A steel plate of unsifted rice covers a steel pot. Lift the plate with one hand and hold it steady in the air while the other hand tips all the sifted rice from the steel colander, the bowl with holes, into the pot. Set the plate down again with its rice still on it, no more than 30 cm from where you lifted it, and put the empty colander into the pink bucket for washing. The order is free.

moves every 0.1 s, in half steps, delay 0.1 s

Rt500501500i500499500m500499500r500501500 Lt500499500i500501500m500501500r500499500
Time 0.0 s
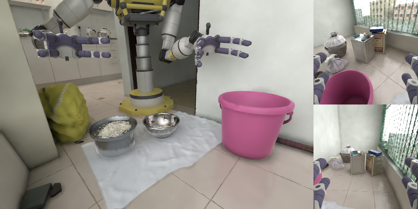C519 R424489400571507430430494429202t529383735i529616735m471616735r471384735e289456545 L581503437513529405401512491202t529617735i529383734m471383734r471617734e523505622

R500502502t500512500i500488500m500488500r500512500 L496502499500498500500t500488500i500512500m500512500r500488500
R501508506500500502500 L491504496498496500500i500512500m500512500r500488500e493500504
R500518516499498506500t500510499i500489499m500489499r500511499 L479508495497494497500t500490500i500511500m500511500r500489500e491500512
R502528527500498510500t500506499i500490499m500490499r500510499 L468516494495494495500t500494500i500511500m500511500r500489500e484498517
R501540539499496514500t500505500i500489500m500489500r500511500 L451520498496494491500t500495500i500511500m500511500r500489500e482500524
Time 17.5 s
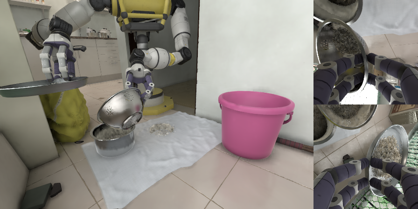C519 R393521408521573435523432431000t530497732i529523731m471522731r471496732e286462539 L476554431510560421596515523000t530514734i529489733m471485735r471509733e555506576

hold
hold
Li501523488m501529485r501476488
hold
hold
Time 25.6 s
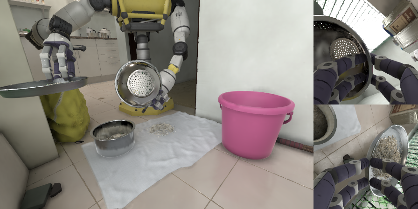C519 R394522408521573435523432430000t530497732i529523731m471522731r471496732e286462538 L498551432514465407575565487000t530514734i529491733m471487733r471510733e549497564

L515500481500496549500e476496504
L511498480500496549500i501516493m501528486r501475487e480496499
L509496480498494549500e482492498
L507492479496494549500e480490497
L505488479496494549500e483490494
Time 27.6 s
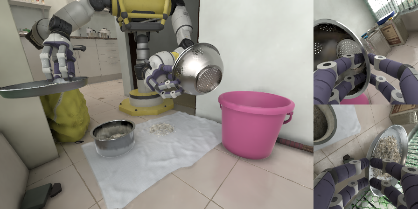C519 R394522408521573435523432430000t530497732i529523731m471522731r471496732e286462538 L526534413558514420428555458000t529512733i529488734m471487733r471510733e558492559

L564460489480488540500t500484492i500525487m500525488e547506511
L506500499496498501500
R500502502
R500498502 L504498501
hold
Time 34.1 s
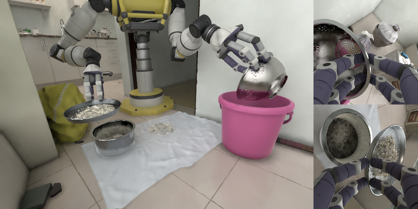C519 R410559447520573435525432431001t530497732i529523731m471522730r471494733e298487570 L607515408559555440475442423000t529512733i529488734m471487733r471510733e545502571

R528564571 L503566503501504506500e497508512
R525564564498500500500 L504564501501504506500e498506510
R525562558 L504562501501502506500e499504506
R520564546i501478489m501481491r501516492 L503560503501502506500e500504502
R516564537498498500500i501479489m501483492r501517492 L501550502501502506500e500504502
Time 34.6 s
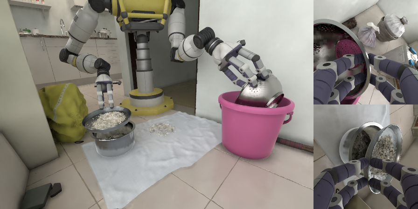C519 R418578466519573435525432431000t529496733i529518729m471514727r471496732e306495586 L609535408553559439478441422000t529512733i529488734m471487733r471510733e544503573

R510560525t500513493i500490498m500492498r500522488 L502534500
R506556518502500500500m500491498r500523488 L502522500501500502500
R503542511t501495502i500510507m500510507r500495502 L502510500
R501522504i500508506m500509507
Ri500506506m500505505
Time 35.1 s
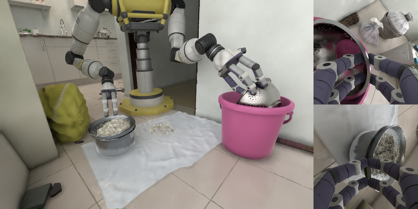C519 R420591471519573434526432432000t529494733i529518730m471519731r471495733e313500594 L609542408551561439479440423000t529512733i529488734m471487733r471510733e544504574

Rt500498501i500501503m500500503 L500498500502500499500
Ri500497501m500497501
Ri500495500m500495500
R500500500500500500500i500495500m500494500
Ri500495500m500494500
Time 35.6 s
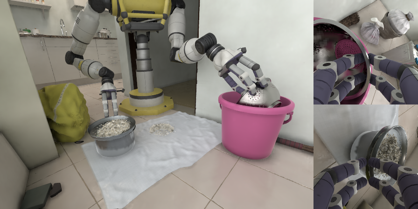C519 R420592471519573435526432431001t530491735i529518735m471519735r471492734e312500594 L609542408551561440479441422000t529512733i529488734m471487733r471510733e545504574

Ri500495500m500495500 L500498500
Ri500495500m500494500
Ri500494500m500494500
Rt500502499i500496498m500495498r500503499
Ri500496498r500505499
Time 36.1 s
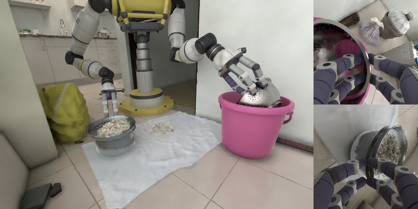C519 R420592471519573435526432431000t530490735i529513735m471513736r471490735e312500594 L609542408551561440479441422000t529512733i529488734m471487733r471510733e545504574

Rr500505499
Rt500503498i500495498m500495498r500505498
R500498502 L500502500
R499496506 L502508500500500500500
R497492512t500503499 L502520500501500502500
R493484521i500496498m500495498 L506538501502500507500
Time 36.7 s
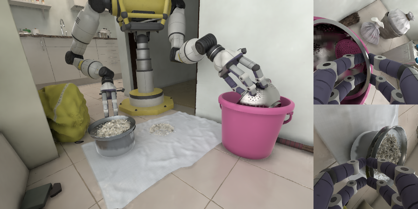C519 R420591472519573435526432431000t530491734i529513735m471513735r471491735e312499594 L610543408551562440479441422000t529512733i529488734m471487733r471510733e545504574

R491474529t500502499i500497498m500496498r500503498 L508554500501500511500
R490460531t500495500i500503499m500502499r500496499 L511568499503500513500
R490450531t500486500i500512500m500512500r500485500 L511576499503500513500e505490487
R492438523t500488499i500517500m500518500r500479500 L513576499503498513500e504488484
R494434517t500483500i500515501r500482501 L511572499503498513500e506488483
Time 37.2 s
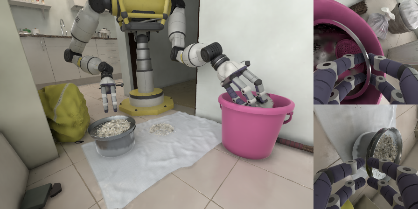C519 R418581480520574435526432431012t530482734i529519734m471519734r471483734e307494600 L612560407544568441486441421000t529512733i529488734m471487733r471510733e547502571

R495436511 L510568500503498513500e507488481
R498444510t500493501 L510560500501496513500e505486481
R499460504r500499500 L509550498501496511500e507484481
R500476502 L506544499502498509500e507486481
L504536499502498507500e506488483
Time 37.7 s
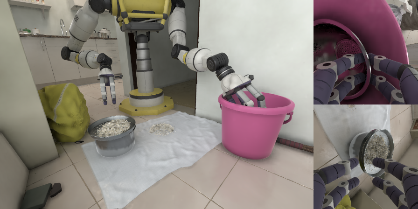C519 R417568483520574435526432431036t530469735i529530734m471531735r471469735e302490600 L614576407538573444494441419000t529512733i529488734m471487733r471510733e549498567

L502526499503498505500e505490487
L502518500501498502500e504492491
R500498500 L501512502501498502500e501494494
Li501523489m501527487r501475488
hold
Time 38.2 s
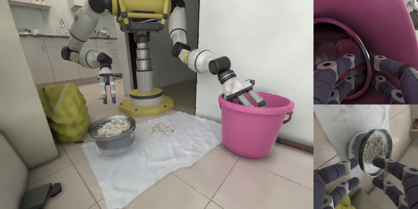C519 R417566483519573435526432431036t530469735i529531735m471531735r471469735e302490601 L615582407536575445498442419000t529513733i529489733m471487733r471510733e550496563

hold
hold
L500500500500500500500
hold
hold
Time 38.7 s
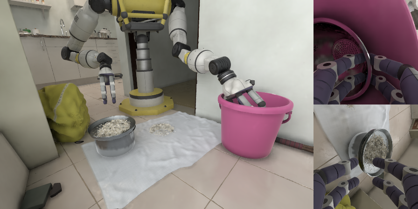C519 R417566483519573435526432431036t530469735i529531735m471531735r471469735e302490601 L615583407536576445498442419000t529512733i529489733m471487733r471510733e550496563

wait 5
Lt500486494i501520491m501524489r501477489
Lt500494497i500509496m500511495r500489495
Lt500501500i500499500m500499500r500501500
Lt500503500i500498500m500498500r500502500
Lt500504500i500496500m500496500r500504500
Lt500513500i500485500m500487500r500515500
Lt500515500i500483500m500484500r500520500
Lt500512501i500487501m500488501r500516501
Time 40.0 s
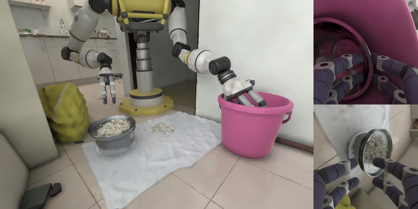C519 R417566483519573435526432431036t530469735i529531735m471531735r471469735e302490601 L615583407536576445498442419011t529519734i529483733m471482733r471516733e550496563

Lm500495501r500508501
Lr500505502
hold
Lt500499500
Lr500503501
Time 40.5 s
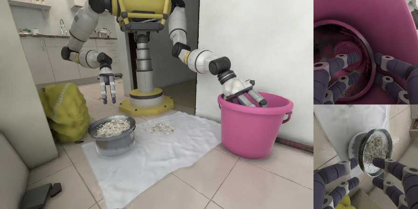C519 R417566483519573435526432431036t530469735i529531735m471531735r471469735e302490601 L615583407536576445498442419036t529532735i529470734m471470734r471529734e550496564

Lr500503501
hold
L499494504
L496486507500498502500t500499499e497510512
L494472517499498504500r500501500e494520523
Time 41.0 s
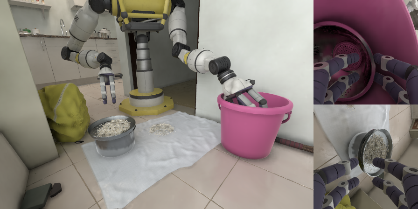C519 R417566483519573435526432431036t530469735i529531735m471531735r471469735e302490601 L615582407536576445498442419035t529531735i529470734m471470734r471532735e550496564

L491458527499496504500t500499500r500498500e486526534
L484442531499496504500r500498499e480526538
L479432528500496502500e483524535
L473424526500498500500e485520529
L465416524e480514524
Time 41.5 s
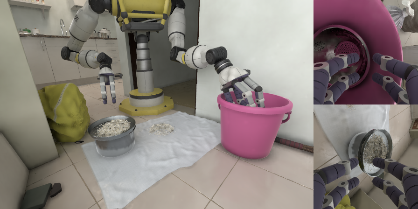C519 R417566483520573435526432431036t530469735i529531735m471531735r471469735e302490600 L611567414535576445502440420034t529530735i529470734m471470734r471530734e546503572

L462410521e481508518
L460410521502502499500e493508513
L462416521e490504508
L464416520e491502502
L471430516e504500499
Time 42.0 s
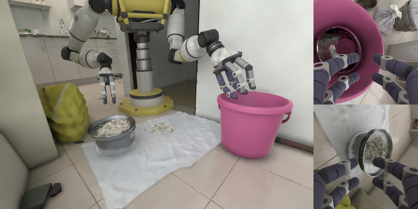C519 R417566483520573435526432431036t530469735i529531735m471531735r471469735e302489601 L601544421535575444501440420034t529530735i529470734m471470734r471530734e542506578

L481454510e509500498
L491480504
L496494501
hold
hold
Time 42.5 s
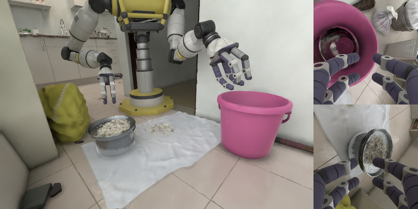C519 R417566483519573435526432431036t530469735i529531735m471531735r471469735e302490601 L597535423535576445501441419034t529530735i529470734m471470734r471530734e542507579

hold
hold
hold
hold
hold
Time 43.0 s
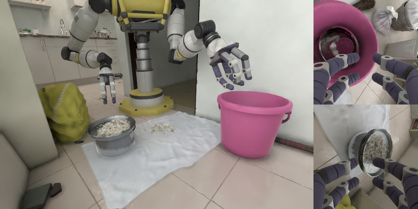C519 R417566483519573435526432431036t530469735i529531735m471531735r471469735e302490601 L597535423535576445501441419034t529530735i529470734m471470734r471530734e542506579

hold
hold
hold
hold
hold
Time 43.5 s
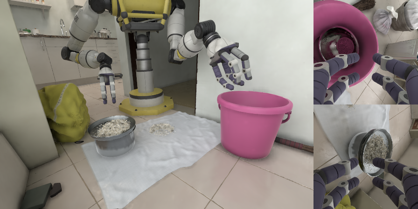C519 R417566483519573435526432431036t530469735i529531735m471531735r471469735e302490601 L597535423535576445501441419034t529530735i529470734m471470734r471530734e542506579

done
